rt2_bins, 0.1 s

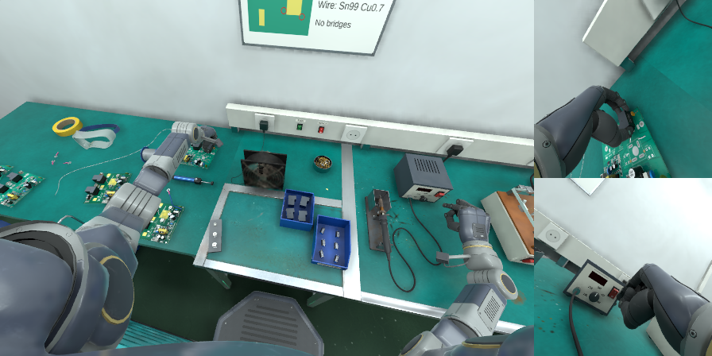R 525 -509 75, 82 0 -58, 58 0 82, 0, tips 21 44 81, 17 48 125, 6 43 74, -10 40 66, -22 39 60. L 697 374 22, 9 17 -98, -99 9 -8, 29, tips 15 -25 124, 24 -69 125, 6 -69 125, -10 -43 56, -22 -42 51. Base. Head 10 54. Camera 105 13 680, 58 10 -81, 17 -98 0

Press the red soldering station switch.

0 134 128 128 128 128 128 255 128 128 128 128 128 128 128 128 128 128 128 128 128 128 128 128 128 128 128 128 128 216 128 128 128 128 128 128 128 128 128 128 128 128 128 128 128 128 128 128 128 128
